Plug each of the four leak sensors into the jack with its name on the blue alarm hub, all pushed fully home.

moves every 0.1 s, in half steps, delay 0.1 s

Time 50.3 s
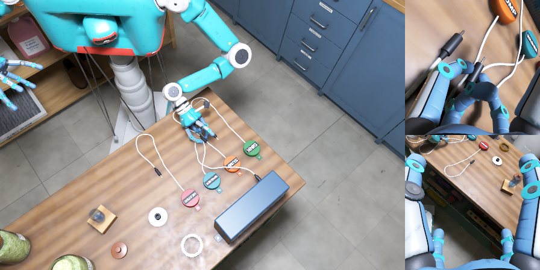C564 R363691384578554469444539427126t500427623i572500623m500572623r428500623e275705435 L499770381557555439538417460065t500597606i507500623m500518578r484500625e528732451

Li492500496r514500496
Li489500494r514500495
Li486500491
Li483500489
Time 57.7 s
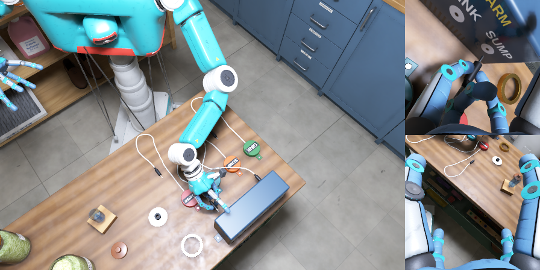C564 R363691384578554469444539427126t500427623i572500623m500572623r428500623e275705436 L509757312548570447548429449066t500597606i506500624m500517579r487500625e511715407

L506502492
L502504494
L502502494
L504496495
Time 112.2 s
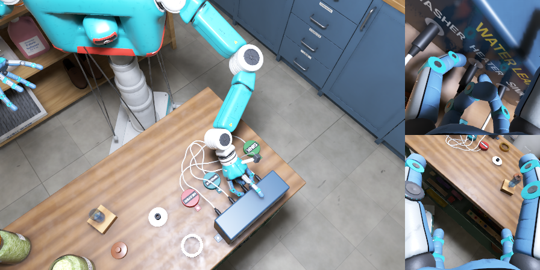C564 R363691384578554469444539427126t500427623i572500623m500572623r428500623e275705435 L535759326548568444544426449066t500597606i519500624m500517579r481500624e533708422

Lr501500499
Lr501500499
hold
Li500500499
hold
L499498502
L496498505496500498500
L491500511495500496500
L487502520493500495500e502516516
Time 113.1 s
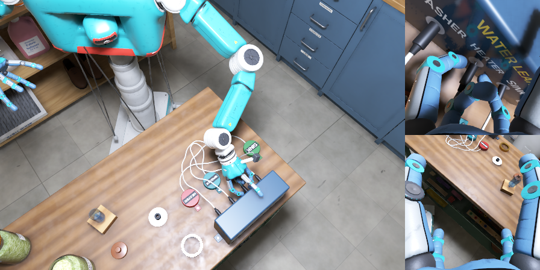C564 R363691384578554469444539427126t500427623i572500623m500572623r428500623e275705435 L535759327549566443543425450066t500597606i518500623m500517579r482500623e533709423

L483502523492500494500
L485500520493502495500
L491500511495502496500
L498498506497500497500
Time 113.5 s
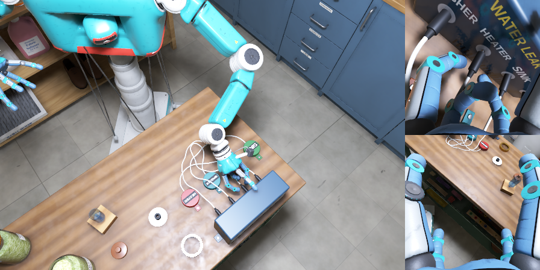C564 R363691384578554469444539427126t500427623i572500623m500572623r428500623e275705435 L532760330551561439539421453066t500597606i518500623m500517579r482500623e534712427

hold
hold
Li491500500r508500500
Li485500494r516500494
Li484500493r516500493
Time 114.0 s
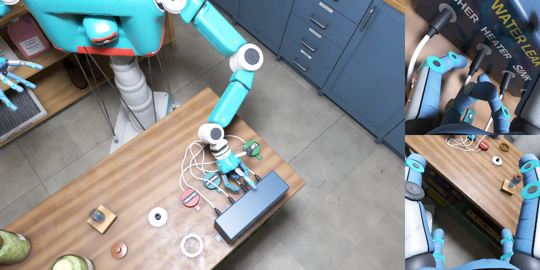C564 R363691384578554469444539427126t500427623i572500623m500572623r428500623e275705435 L532760331552560439538420454066t500597606i517500623m500517579r483500623e534712427

Li483500491r517500491
Li485500491r516500490
Li484500490r517500488
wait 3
L503498497
L508498492
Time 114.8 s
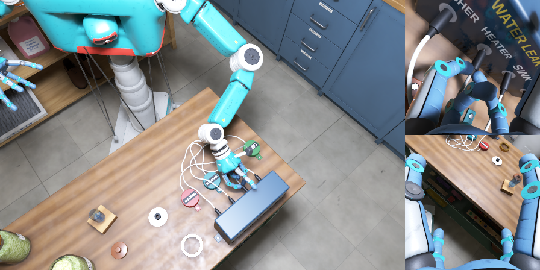C564 R363691384578554469444539427126t500427623i572500623m500572623r428500623e275705435 L532760331552560439539420454066t500597606i508500620m500517579r492500620e534712427

L512496488
L513496484498500499500
L516496483
L520496480
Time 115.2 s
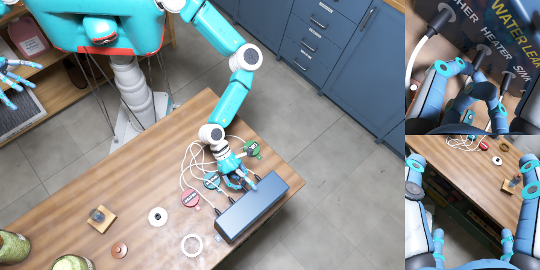C564 R363690385578554469444539427126t500427623i572500623m500572623r428500623e275705435 L532760330551561439539421453066t500597606i508500620m500517579r492500620e533712426

L520496478
L521494476
hold
hold
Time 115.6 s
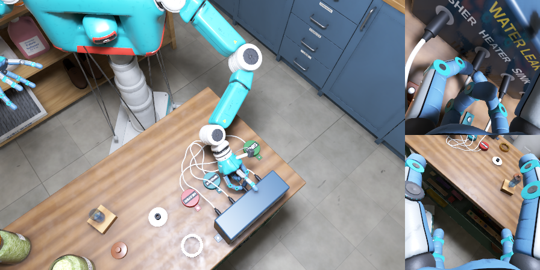C564 R363690385578554469444539427126t500427623i572500623m500572623r428500623e275705435 L533760329551561439539421453066t500597606i509500619m500517579r492500619e533712426

L510498491
L503498499
L502498501
hold
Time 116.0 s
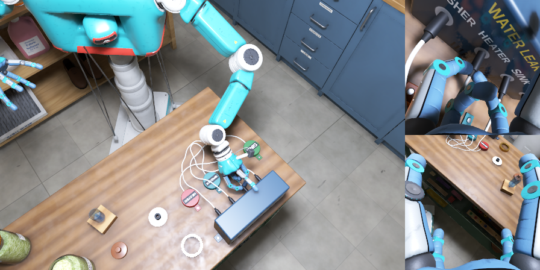C564 R363691384578554469444539427126t500427623i572500623m500572623r428500623e275705435 L533760329551560439539420454066t500597606i509500620m500517579r492500620e533712426

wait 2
Li498500497r502500497
Li509500499r491500499
hold
Li509500499r491500499
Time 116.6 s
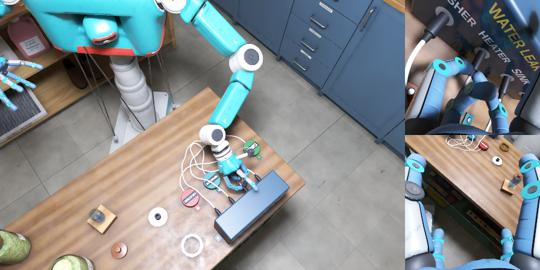C564 R363691384578554469444539427126t500427623i572500623m500572623r428500623e275705435 L533760329552560439538420454066t500597606i511500619m500517579r489500618e533712426

Li512500501r488500501
Li509500503r491500503
Li506500504r494500504
hold
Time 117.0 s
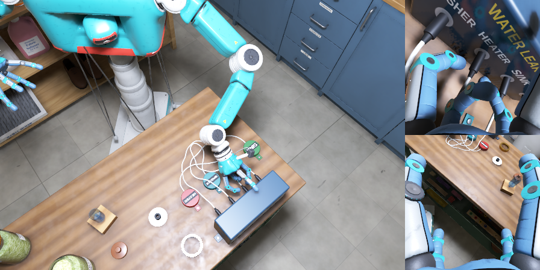C564 R363691384578554469444539427126t500427623i572500623m500572623r428500623e275705435 L533760329551560439538420454066t500597606i522500619m500517579r479500619e533712426

Li500500502r500500502
hold
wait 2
L493486510
L487472520
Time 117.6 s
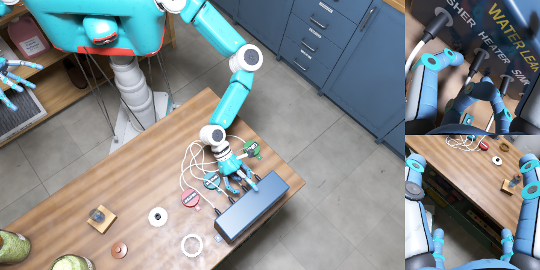C564 R363691384578554469444539427126t500427623i572500623m500572623r428500623e275705435 L533760329551560439538420454066t500597606i524500623m500517579r477500623e533712426

L479456532498500499500
L474446541
L469440552498502499500
L468438558
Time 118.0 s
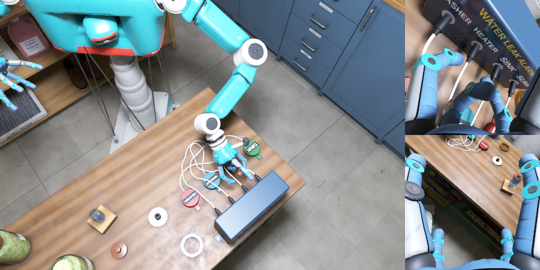C564 R363691384578554469444539427126t500427623i572500623m500572623r428500623e275705435 L526748338551559438538419455066t500597606i524500623m500517579r477500623e539707431

L470440565499500497500
L469440567499500497500
L469440567498500499500
L471442566498500499500
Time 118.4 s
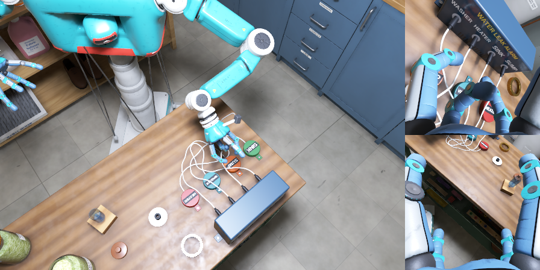C564 R363691384578554469444539427126t500427623i572500623m500572623r428500623e275705435 L520737350552558437537418455066t500597606i524500623m500517579r477500623e543703434

L474446561499500497500
L477454553499502497500
L483464540
L487474529
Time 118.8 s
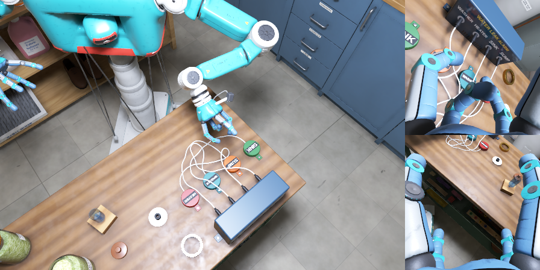C564 R363691384578554469444539427126t500427623i572500623m500572623r428500623e275705435 L514726363552556435535417456066t500597606i524500623m500517579r477500623e546697438

L494486515
L498494504
hold
hold
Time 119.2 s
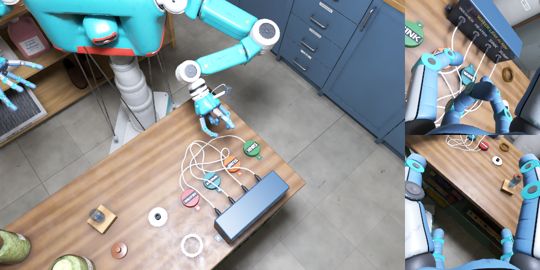C564 R363691384578554469444539427126t500427623i572500623m500572623r428500623e275705435 L513724365552556436535417456066t500597606i524500623m500517579r477500623e546696438

hold
hold
hold
hold
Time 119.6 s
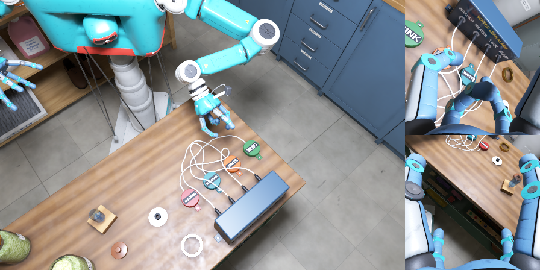C564 R363691384578554469444539427126t500427623i572500623m500572623r428500623e275705435 L513724365552556436535417456066t500597606i524500623m500517579r477500623e546696438

hold
hold
hold
hold
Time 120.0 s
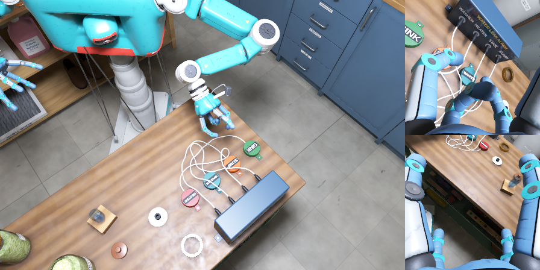C564 R363691384578554469444539427126t500427623i572500623m500572623r428500623e275705435 L513724365552556436535417456066t500597606i524500623m500517579r477500623e546696438

done
